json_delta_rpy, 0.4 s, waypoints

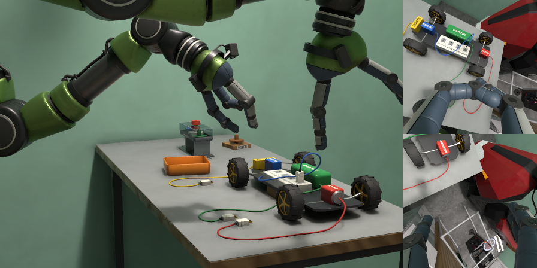R 811 -52 218, 45 8 -89, 89 -4 45, 126, tips 0 -75 146, 12 74 147, -12 74 147. L 653 136 187, 58 12 -81, 49 -85 22, 2, tips 0 18 147, 12 22 98, -12 -24 146. Camera 494 -894 359, 7 98 -19, 100 -8 0

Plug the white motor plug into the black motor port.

{"right": {"position": {"x": -0.2, "y": -0.2, "z": 0.0}}, "left": {"position": {"x": -47.4, "y": -52.1, "z": -24.4}, "rotation": {"roll": 19.8, "pitch": -6.6, "yaw": -14.9}, "thumb": {"thumb_x": 0.0, "thumb_y": -0.1, "thumb_z": -0.3}, "index": {"index_x": 0.0, "index_y": -0.6, "index_z": 0.1}, "middle": {"middle_x": 0.0, "middle_y": 0.1, "middle_z": 0.0}}}
